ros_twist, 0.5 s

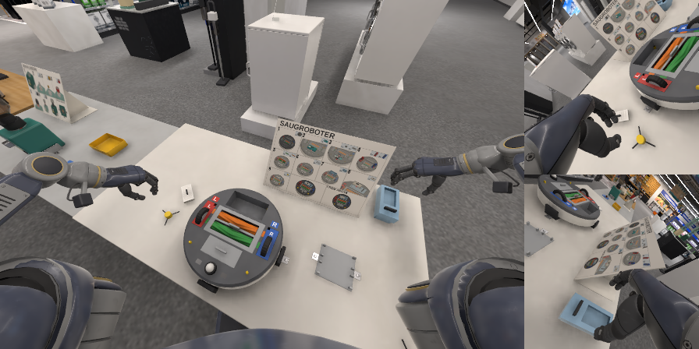R 445 -505 173, 0 1 -100, 48 88 1, 82, tips 15 -2 125, 24 95 125, 6 95 125, -10 41 66, -22 39 60. L 415 383 172, 0 -1 -100, -71 71 0, 20, tips 15 -30 124, 24 -65 125, 7 -64 125, -10 -40 66, -22 -39 60. Base. Head 0 52. Camera 109 0 670, 61 0 -79, 0 -100 0

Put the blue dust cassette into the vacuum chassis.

right_twist: {linear: {x: 0.016, y: -0.014, z: -0.153}, angular: {x: 0.00, y: -0.01, z: 0.06}}
right_gripper: {position: 0.082}
right_thumb: {thumb_x: 0.000, thumb_y: 0.000, thumb_z: 0.000}
right_index: {index_x: 0.000, index_y: 0.000, index_z: 0.000}
right_middle: {middle_x: 0.000, middle_y: 0.000, middle_z: 0.000}
right_ring: {ring_x: 0.000, ring_y: 0.000, ring_z: 0.000}
right_little: {little_x: 0.000, little_y: 0.000, little_z: 0.000}
left_twist: {linear: {x: -0.001, y: 0.000, z: 0.000}, angular: {x: 0.00, y: 0.00, z: 0.00}}
left_gripper: {position: 0.020}
left_thumb: {thumb_x: 0.000, thumb_y: 0.000, thumb_z: 0.000}
left_index: {index_x: 0.000, index_y: 0.000, index_z: 0.000}
left_middle: {middle_x: 0.000, middle_y: 0.000, middle_z: 0.000}
left_ring: {ring_x: 0.000, ring_y: 0.000, ring_z: 0.000}
left_little: {little_x: 0.000, little_y: 0.000, little_z: 0.000}
cmd_vel: {linear: {x: 0.000, y: 0.000}, angular: {z: 0.000}}
head: {pan: 0.00, tilt: 0.00}
